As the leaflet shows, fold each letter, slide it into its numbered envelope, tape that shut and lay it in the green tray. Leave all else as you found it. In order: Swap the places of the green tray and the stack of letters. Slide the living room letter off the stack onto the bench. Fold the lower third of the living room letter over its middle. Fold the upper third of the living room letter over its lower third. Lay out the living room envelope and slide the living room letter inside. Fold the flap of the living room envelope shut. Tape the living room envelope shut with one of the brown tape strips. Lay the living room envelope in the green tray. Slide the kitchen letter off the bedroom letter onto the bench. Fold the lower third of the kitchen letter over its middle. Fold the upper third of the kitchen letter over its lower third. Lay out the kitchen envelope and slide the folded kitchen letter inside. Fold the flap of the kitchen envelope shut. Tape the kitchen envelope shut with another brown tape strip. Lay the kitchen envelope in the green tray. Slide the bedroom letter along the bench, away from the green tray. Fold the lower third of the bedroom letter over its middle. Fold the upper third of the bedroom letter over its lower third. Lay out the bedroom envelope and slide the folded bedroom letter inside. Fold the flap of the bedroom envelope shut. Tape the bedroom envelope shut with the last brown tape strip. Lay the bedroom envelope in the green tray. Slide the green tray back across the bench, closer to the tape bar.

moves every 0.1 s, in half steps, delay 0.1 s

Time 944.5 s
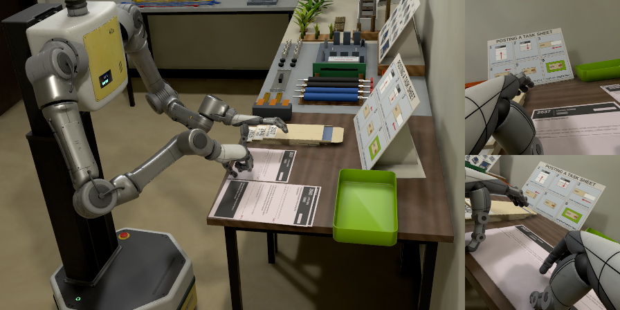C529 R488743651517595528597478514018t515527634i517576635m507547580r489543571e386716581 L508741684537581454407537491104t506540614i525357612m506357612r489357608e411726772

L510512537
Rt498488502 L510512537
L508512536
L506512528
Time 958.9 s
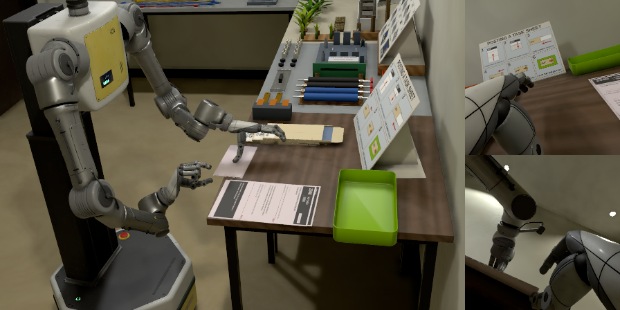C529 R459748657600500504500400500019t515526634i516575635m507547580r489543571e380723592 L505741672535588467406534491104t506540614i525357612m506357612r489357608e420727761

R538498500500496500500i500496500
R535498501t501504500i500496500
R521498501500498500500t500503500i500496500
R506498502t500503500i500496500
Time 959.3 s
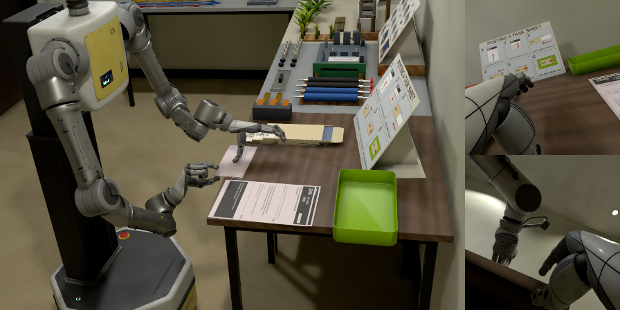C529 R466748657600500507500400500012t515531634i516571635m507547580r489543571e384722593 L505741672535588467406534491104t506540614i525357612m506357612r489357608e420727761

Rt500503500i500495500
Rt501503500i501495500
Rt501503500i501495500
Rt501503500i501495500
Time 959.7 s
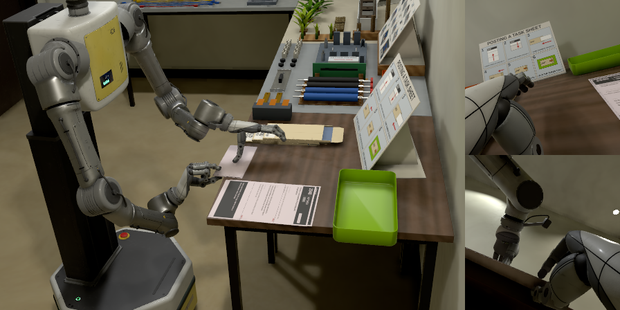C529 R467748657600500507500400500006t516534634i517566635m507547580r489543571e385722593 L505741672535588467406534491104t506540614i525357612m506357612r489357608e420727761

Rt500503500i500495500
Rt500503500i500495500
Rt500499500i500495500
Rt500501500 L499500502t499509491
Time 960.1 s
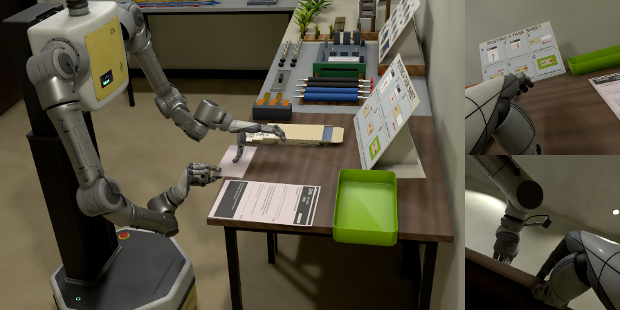C529 R467748657600500507500400500001t516537634i517560636m507547580r489543571e385722593 L505741672535588467406534491104t506540614i525357612m506357612r489357608e420727761

Rt501509498i502492497m500500499r500500499 L502482501
Rt503523493i504480491m500500497r500500497 L509464501497502493500
Rt504532485i506471483 L532464502489510491500t499506494
Rt504532484i507470482m500500497r500500497 L552480504483518489500t500502499
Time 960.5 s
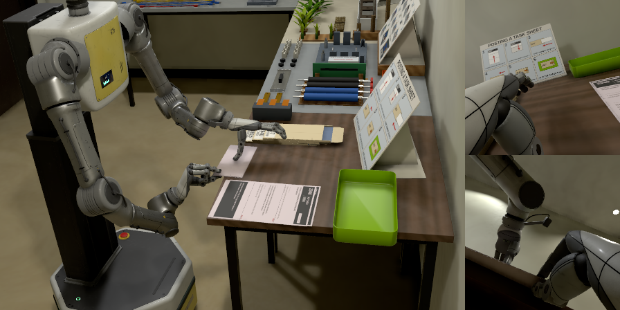C529 R467748657600500507500400500000t517540634i518555635m507547578r489543570e385722593 L506738672536587466407535491104t506540614i525357612m506357612r489357608e421727761

Rt504532485i507469482m500500497r500500497 L549502505485516490500t500501500e523484534
Rt504531485m500500497r500500497 L533518504488510492500t500501500e509492523
Rt504532485m500500497r500501497 L515526502t500500499
Rt504532485m500500497r500501497 L504528500t500501499
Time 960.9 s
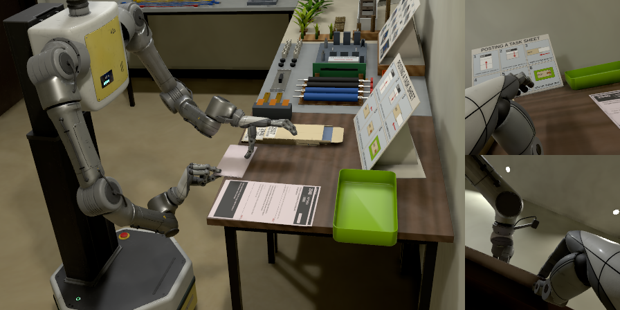C529 R467748658600500507500400500000t517541634i518554635m507547574r489543566e385722593 L515738672537581454408540497104t506538616i525357612m506357612r489357608e425724767

Rt504532485m500500497r500501497 L498518499
Rt503532485m500500497r500501497 L499516502
Rt503532485m500500497 L502514508500500496500
Rt503531485m500501497r500501499 L505512518t500501499
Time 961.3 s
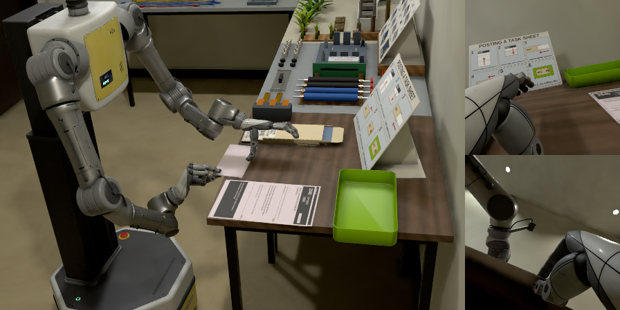C529 R467747658600500507500400500000t517541634i518554635m507548571r489544562e385722593 L516740672535581453408539497104t506539615i525357612m506357612r489357608e425724767

Rt503531485r500502499 L508510524
Rt503531485 L511510531
Rt503531485 L511510531
Rt503531485 L511510531
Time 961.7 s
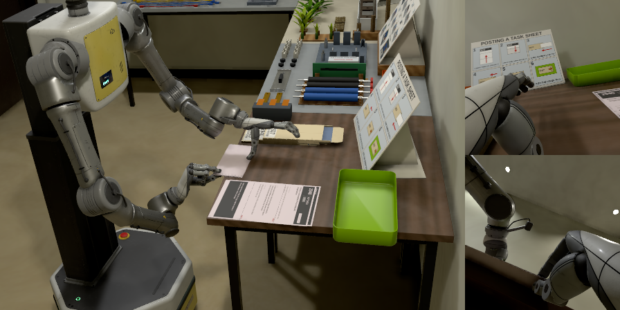C529 R467748658600500508500400500000t517541634i518554635m507549568r489547560e385722593 L517740675535581453407537496104t506540614i525357612m506357612r489357608e425723769

Rt503531485 L511510531
Rt503531485 L510510533e492492528
Rt503531485 L508510531e492492528
Rt503531485 L508510531
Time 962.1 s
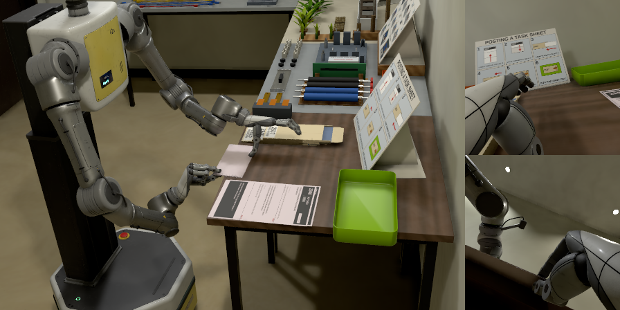C529 R467747658600500508500400500000t517542634i518554635m507549568r489547560e385722593 L518740680535581453407537495104t506540614i525357612m506357612r489357608e425722772

Rt503531485 L508510531
Rt503531485 L507510533
Rt503531485 L508510531
Rt503531485 L508510531
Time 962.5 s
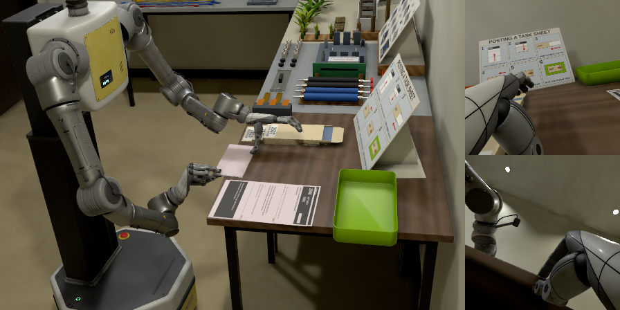C529 R467747658600500508500400500000t517542634i518554635m507549568r489547560e385722593 L520740684535581453407537495104t506540614i525357612m506357612r489357608e425720777

Rt503531485 L510510533
Rt503531485 L510510533
Rt503531485 L508510531
Rt503531485 L507506530
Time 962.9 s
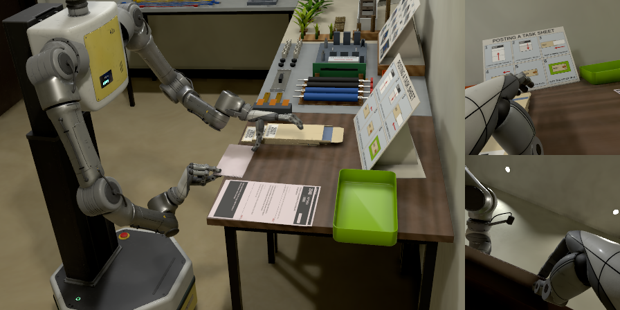C529 R467747658600500508500400500000t517542634i518554635m507549568r489547560e385722593 L521740690535581453407537495104t506540614i525357612m506357612r489357608e425719780

Rt503531485 L504490524e497490524
Rt503531485 L500468514e507486523
Rt503531485 L498446506e515482521
Rt503531485 L496434502e520480520
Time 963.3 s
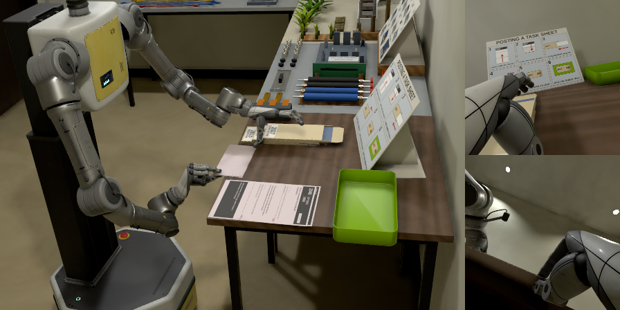C529 R467748658600500507500400500000t517542634i518555635m507549568r489547560e385722593 L522738694536581454408539496104t506539615i525357612m506357612r489357608e426717785

Rt503531485 L494436501e524480518
Rt503531485 L496446500e522482514
Rt503531485 L497468501
Rt503531485 L497486501
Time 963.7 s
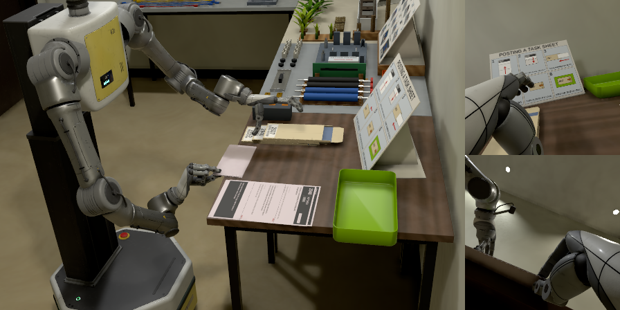C529 R467748658600500507500400500000t517542634i518555635m507549568r489547560e385722593 L522726694537580453409541497104t506539615i525357612m506357612r489357608e430713788

Rt503531485
Rt503531485
Rt503531485
Rt503531485
Rt503531485 L498500499
Rt503531485 L498500496
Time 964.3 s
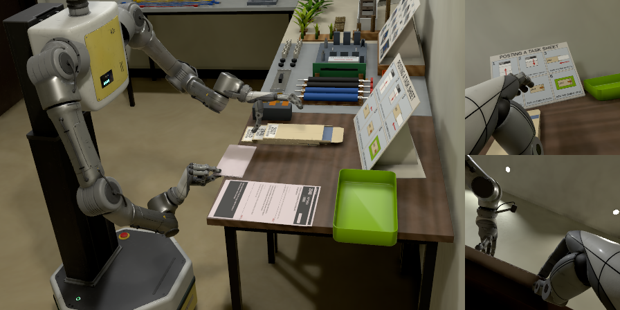C529 R467748658600500507500400500000t517542634i518555635m507549568r489547560e385722593 L522724695537580453409541497104t506539615i525357612m506357612r489357608e431712789

Rt503531485
Rt503531485
Rt502531485
Rt502531485
Rt502531485 Lt500499501i500501502m500502501
Rt502531485 Lt500494506i497507509m499516507r499510506
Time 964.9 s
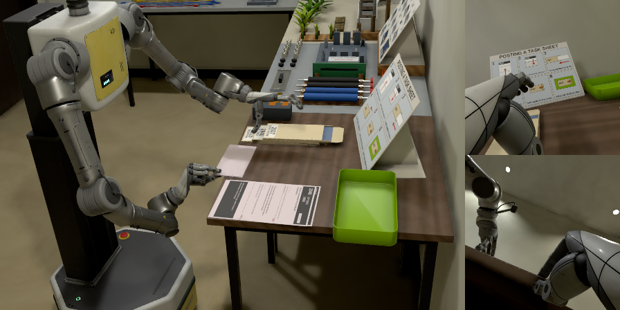C529 R467748658600500507500400500000t517542634i518554635m507549568r489547560e385722593 L522724694537580453409541497104t506539615i525357612m506357612r489357608e431712788

Rt502531485 Lt501485512i494515515m498560506r498549513
Rt502531485 Lt503476515i493522517m500585480r499587492
Rt502531485 Lt503479512i495521513m501572462r500583462
Rt502531485 Lt502485507i498517508m503535464r501548457
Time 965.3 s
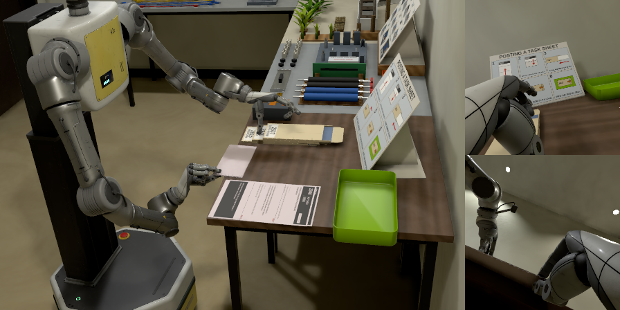C529 R467748658600500507500400500000t517542634i518554635m507549568r489547560e385722593 L522724694537580453409541497100t507521628i518375629m504433608r488428613e431712788

Rt502531485 Li499510504r501514471
Rt502531485 Lm500502494r501502491
Rt502531485 Lm500501498r501500494
Rt502531485
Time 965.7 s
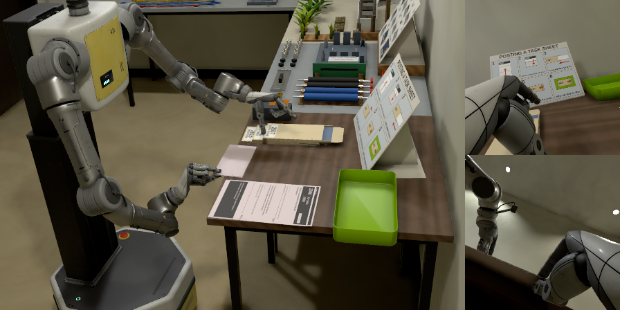C529 R467748658600500507500400500000t517542634i518554635m507549568r489547560e385722593 L522724694537580453409541497074t509510633i517388634m507452581r489456575e431712788

Rt502531485
Rt502531485 Lt500498501i500502501
R488486500t502531485 L512498508498488503500t501494501i500507501
R475464503t502531485 L530502519495472508500t502491501i500511501
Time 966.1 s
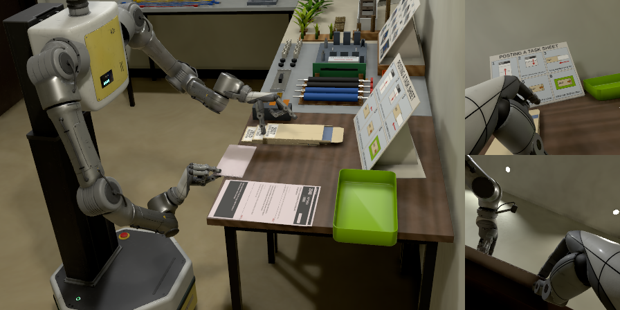C529 R467747658600500507500400500000t517542634i518554635m507549568r489547560e385722593 L522724694537580453409541497072t509509633i517389635m507453580r489456572e431712788

R450458492500508500500t502531485 L545502526494458513500t502490500i500510500
R428466471498520499500t502531485 L551504528495452516500t501493500e525522435
R411480453499530497500t502531485 L554502530495450516500i500505499e533516429
R406488443499534497500t502531485 L554502530496450514500t501498499i500507496e537512424
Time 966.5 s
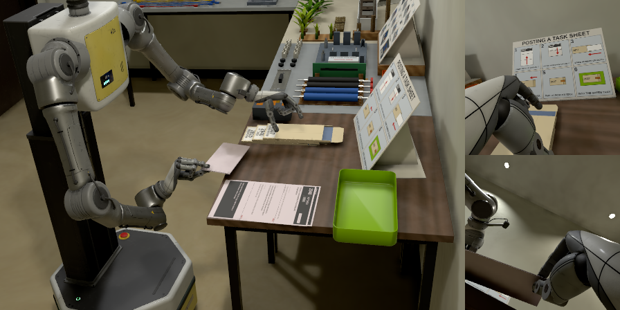C529 R456740654600501498501400501000t517542634i518554635m507549568r489547560e378721587 L532725700542582461410530468054t511498635i517402636m507453580r489456572e433716779

R405494440499538497500t502531485 L556504531495448516500t501494499i500510493e539506420
R408496439498538496500t502531485e405506504 L556504531495448516500t502491496i500510490e546500420
R408496439498538496500t502531485e391506511 L557504529495448516500t502490493i500510492e550492421
R407496438499538497500t502531485e377502522 L554504530495450516500t502490490i500509495
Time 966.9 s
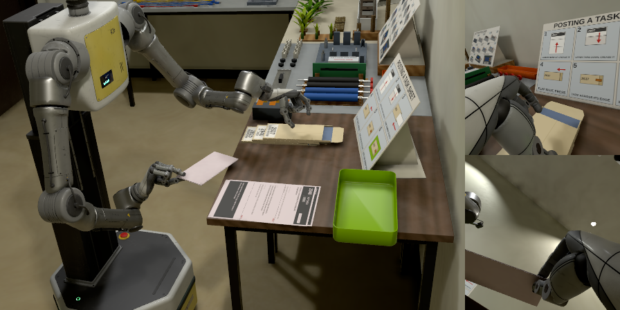C529 R437739641596500473500400502000t517542634i518554635m507549568r489547560e359722585 L544727707544585473425519437040t512490632i517415627m507453580r489456572e440718764

R407494438499540497500t502531485e369496535 L556504531495450516500t503490492i501510498
R407494438498540496500t502531485e366490547 L556502531496448517500t502490495i501506499
R416496446497536498500t502531485e381486550 L558502532496448517500t502492498i501505500
R429498455498530499500t502531485e409486542 L558502532495448516500i500504500
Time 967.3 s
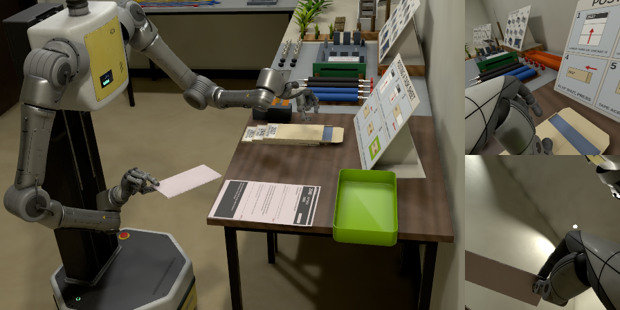C529 R420738628587499451500400502000t517542634i518554635m507549568r489547560e333721591 L555728713542589483446509416024t515479623i517425623m507453580r489456572e451713749

R454498471498520499500t502531485e447490528 L556508531496450514500t501496500
R480498487t502531485e477496514 L554512530496452514500t501495500i500502500
R495500497t502531485 L542524524497464512500
Rt502531485 L522536514498480506500t500499500i500502500
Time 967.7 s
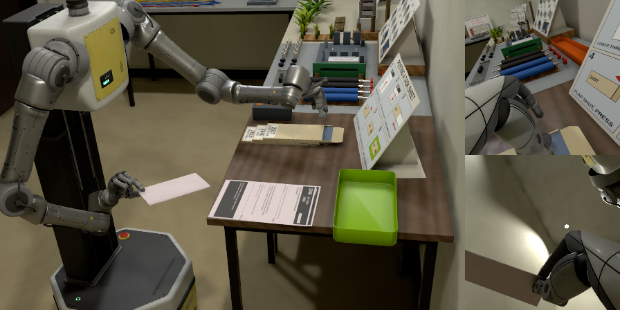C529 R409737621579498439500400504000t517542634i518554635m507549568r489547560e319719597 L568731721535593494482500402014t516472622i518429624m507453580r489456572e465702735

Rt502531485 L504534505t500495499i501507498m500500498r500500498
Rt502531485 L498516503t500499500i500501500m500500501r500500499
Rt501531485 Li500498500m500500501
Rt501531485 Lr500500501
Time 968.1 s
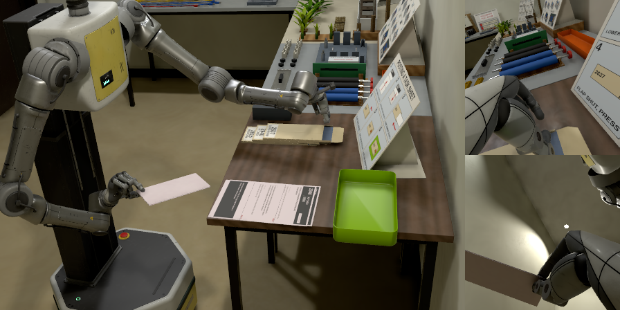C529 R409738621579498439500400504000t517542634i518554635m507549568r489547560e319719598 L569736722534594495487500401010t517469622i518432623m507453580r489456571e468699731

Rt501531485
Rt501531485
Rt501531485
Rt501531485
Rt501531485
Rt501531485
Rt501531485
Rt501531485
Rt501531485 L499500502
Rt501531485 L499514502500498500500
Rt501531485 L499528502
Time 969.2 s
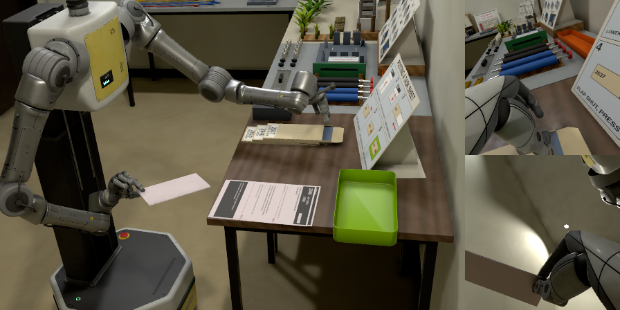C529 R409738621579498439500400504000t517542634i518554635m507549568r489547560e319719598 L570737722534594496487500401012t516469622i518429623m507453580r489456571e468699731

Rt501531485 L497532501
Rt501531485 L497526501
Rt501531485 L497514501
Rt501531485
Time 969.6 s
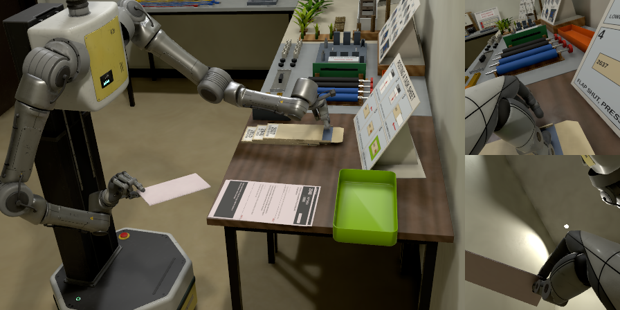C529 R409738621579498439500400504000t517542634i518554635m507549568r489547560e319719598 L570743722534594496488500401012t516469622i518429623m507453580r489456571e467699730

Rt501531485
Rt501531485
Rt501531485 Lt500498500i500501500
Rt501531485 Lt501495500i500504500
Rt501531485
Rt501531485 Lt501495500i501504500
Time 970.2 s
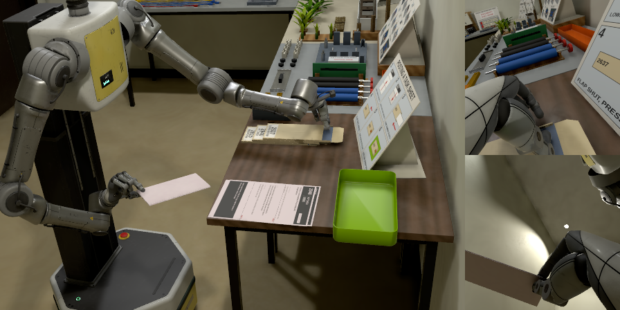C529 R409738621579498439500400504000t517542634i518554635m507549568r489547560e319719598 L569744722534594496488500401010t517468622i518430623m507453580r489456571e467699730

Rt501531485 Lt501496500i501504500
Rt501531485 Lt501496500i501504500
Rt501531485 Lt501496500i500504500
Rt501531485 Lt501496500i500504500
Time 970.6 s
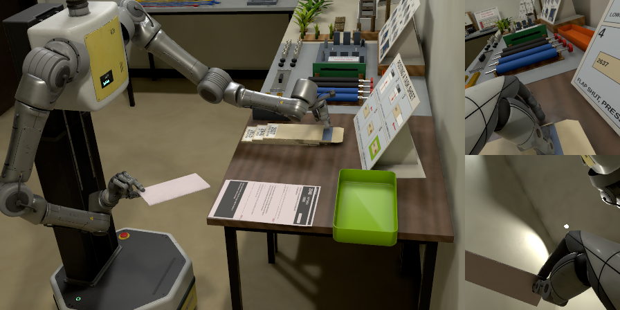C529 R409738621579498439500400504000t517542634i518554635m507549568r489547560e319719598 L569743722534594496488500401001t518462622i519435623m507453580r489456571e467699730

Rt501531485 Lt501496500i500504500
Rt501531485 Lt500496500i500505500
Rt501531485 Lt500496500i500505500
Rt501532485 Li500505500
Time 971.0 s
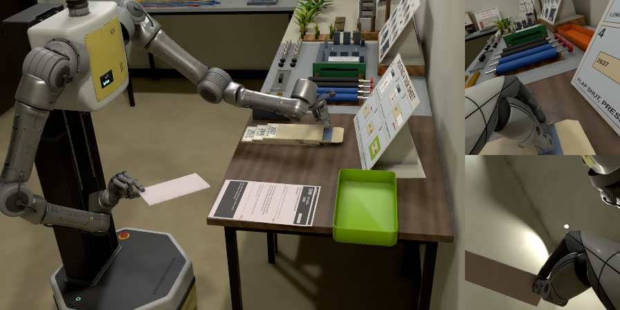C529 R409738621579498439500400504000t517542634i518554635m507549568r489547560e319719598 L569743722534594496488500401000t518458622i519439624m507453580r489456571e467699730

Rt501532485 Li500502499
Rt501531485 Lt501493497i502507496m500500498r500500498
Rt501531485 Lt501488495i502511494m500500496r500500497
Rt501531485 Lt502485493i503513492r500500497
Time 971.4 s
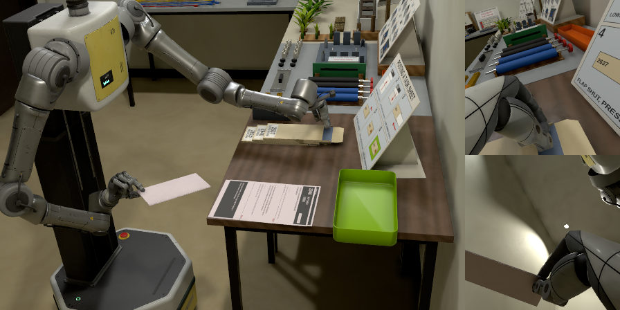C529 R409738621579498439500400504000t517542634i518554635m507549568r489547560e319719598 L569743722534594496488500401000t519455622i520443623m507453580r489456571e467699730

Rt500531485 Lt502485493m500500497r500500497
Rt500531485 Lt502485493m500500497r500500497
Rt500531485 Lt502485493m500500497r500500497
Rt500531485 Lt502485493m500500497r500500497
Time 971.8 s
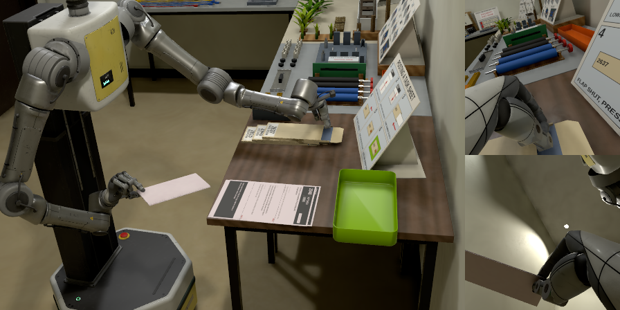C529 R409738621579498439500400504000t517542634i518554635m507549568r489547560e319719598 L569743722534594496488500401000t519455622i519443624m507453575r489456567e467699730

Rt500531485 L498494499t502485493m500500497r500499497
Rt500531485 L499476494500504500500t502485493m500500497r500499497
Rt500531485 L498460480500510500500t502485493m500500497r500499497
Rt500531485 L494458449500524500500t502485493i503513493m500500497r500499498
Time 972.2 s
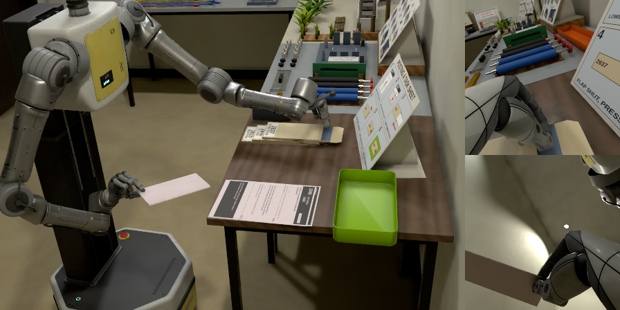C529 R409738621579498439500400504000t517542634i518554635m507549568r489547560e319719598 L569743722534594496488500401000t519455623i519443624m507453572r489456563e467699730

Rt500531485 L490466418500538500500t502484493m500499498r500499498
Rt500532485 L484476402500546500500t502484492m500499498r500499499e488512492
Rt500532485 L481486396500548500500t502484492m500499499e487512494
Rt500531485 L476494397498548499500t502485492
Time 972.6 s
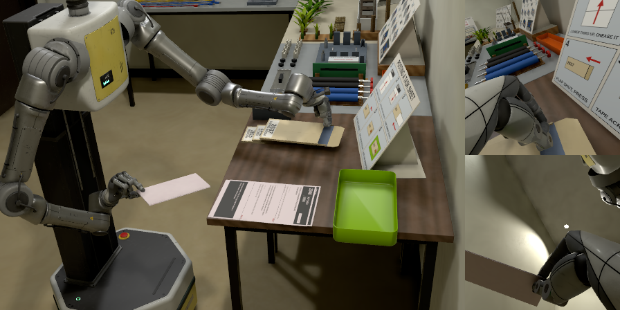C529 R409738621579498439500400504000t517542634i518554635m507549568r489547560e319719598 L568735706532594488464500407000t519455623i519443624m507452568r489454560e465701729

Rt500531484 L470498398497548501500t502484492e488512504
Rt500531484 L462500400497550501500t502484492e491510514
Rt500531485 L455502403498550499500t502484492e489512510
Rt500531485 L447502405498550499500t502484492e483516504
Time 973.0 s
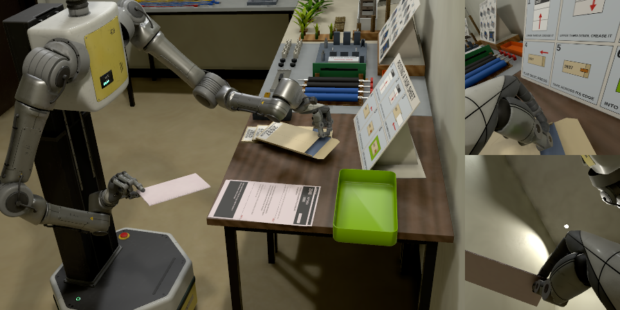C529 R409738621579498439500400504000t517542633i518555635m507549568r489547560e319719598 L563734687527594479438500422000t519455623i519443624m507452568r489454560e463704729

Rt500531485 L442502409499550502500t502484492e482518503
Rt500531485 L434500413499550502500t502484492e482518505
Rt500531485 L429502417497550501500t502484492e482518510
Rt500531485 L422502425497552501500t502484492
